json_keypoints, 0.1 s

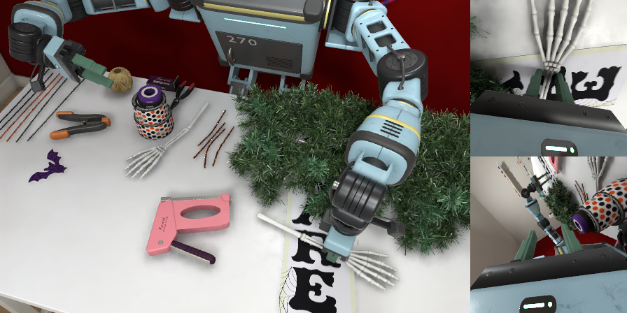R 493 -282 205, 11 97 -20, -36 -15 -92, 50. L 687 304 17, -1 1 -100, 97 -23 -1, 27. Camera 1084 197 762, -61 -17 -77, -27 96 0
{"right": {"points": [480.2, -399.4, 228.3, 505.9, -277.3, 237.0, 481.0, -287.5, 172.5]}, "left": {"points": [687.5, 303.2, 137.2, 709.4, 298.5, 17.0, 663.6, 309.1, 17.4]}}

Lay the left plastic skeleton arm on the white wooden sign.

{"right": {"points": [479.9, -399.4, 228.6, 505.6, -277.4, 237.3, 480.7, -287.6, 172.8]}, "left": {"points": [687.4, 303.2, 153.2, 709.4, 298.5, 33.0, 663.6, 309.1, 33.4]}}
